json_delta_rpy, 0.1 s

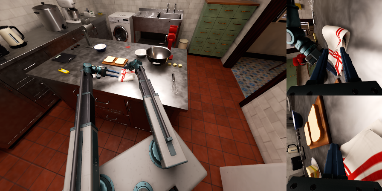R 850 -288 16, 80 22 -57, -55 -13 -82, 0. L 739 -175 50, -28 -86 -42, 6 42 -91, 31. Camera 27 -38 606, 54 -31 -78, -49 -87 0

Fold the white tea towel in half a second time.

{"left": {"position": {"x": 18.5, "y": -7.0, "z": 3.1}, "rotation": {"roll": -1.0, "pitch": -0.7, "yaw": 2.0}, "grip": 0.56}}
